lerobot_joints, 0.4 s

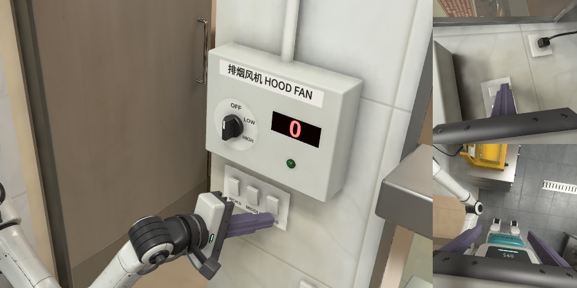R joints 159 -3 -111 62 -19 107 -117, 303 40 1338, 0 0 -100, 0 -100 0, 128. L joints 58 -2 17 94 109 81 112, 540 564 1230, 24 94 -26, -7 -25 -97, 0. Torso joints 380. Camera 953 -106 1833, -55 68 -49, 77 64 3
{"right_j1.pos": 159.1, "right_j2.pos": -2.8, "right_j3.pos": -110.5, "right_j4.pos": 61.8, "right_j5.pos": -19.4, "right_j6.pos": 107.0, "right_j7.pos": -117.5, "right_grip.pos": 100, "left_j1.pos": 57.9, "left_j2.pos": -2.1, "left_j3.pos": 16.8, "left_j4.pos": 93.8, "left_j5.pos": 108.7, "left_j6.pos": 80.6, "left_j7.pos": 112.2, "left_grip.pos": 0, "t1.pos": 380.5}

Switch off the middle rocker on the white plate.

{"right_j1.pos": 159.1, "right_j2.pos": -2.8, "right_j3.pos": -110.5, "right_j4.pos": 61.9, "right_j5.pos": -19.4, "right_j6.pos": 107.0, "right_j7.pos": -117.5, "right_grip.pos": 100, "left_j1.pos": 58.7, "left_j2.pos": -2.9, "left_j3.pos": 15.7, "left_j4.pos": 103.1, "left_j5.pos": 108.7, "left_j6.pos": 84.6, "left_j7.pos": 103.0, "left_grip.pos": 0, "t1.pos": 380.7}
